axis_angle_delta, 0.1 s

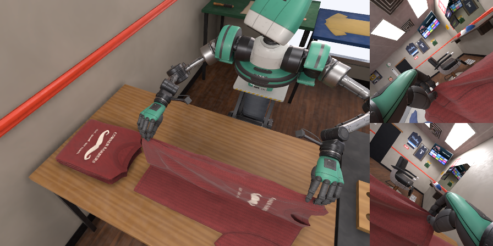R 681 -296 1033, 57 0 -82, 82 0 57, 0, tips 15 43 122, 16 60 126, 4 57 125, -13 52 122, -28 53 109. L 673 301 1036, 57 1 -82, -82 -1 -57, 0, tips 20 -43 122, 26 -59 126, 4 -57 125, -13 -53 122, -28 -54 109. Base. Camera 1127 102 1746, -59 -32 -74, -45 89 -3

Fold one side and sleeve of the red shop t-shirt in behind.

right position: -0.8 0.0 -1.3; rotation: 0.04 -1.00 0.02 0.7; gripper: 0.0; thumb: 0.5 2.8 -1.6; index: 0.3 -2.3 -1.0; middle: 0.1 -1.0 -0.5; ring: 0.0 0.0 0.0; little: 0.0 0.0 0.0
left position: -0.8 0.0 -1.2; rotation: -0.14 -0.99 -0.04 0.7; thumb: 0.0 -2.9 -1.6; index: -0.6 2.0 -0.9; middle: 0.1 0.8 -0.4; ring: 0.0 0.1 -0.1; little: 0.0 0.0 0.0
base: 0.0 0.0 0.0
